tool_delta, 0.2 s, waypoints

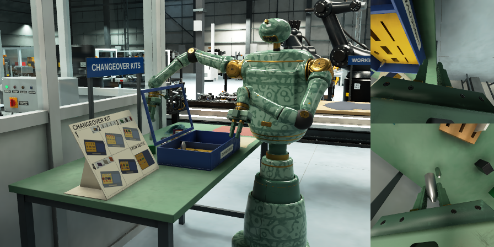R -214 363 2302, -14 98 -12, 61 -1 -79, 24. L 228 367 1745, -29 89 -35, 76 -1 -65, 23. Base. Camera 504, 0 17 98, 100 1 0

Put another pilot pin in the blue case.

R526510498501509508490 L500500500 B500500500
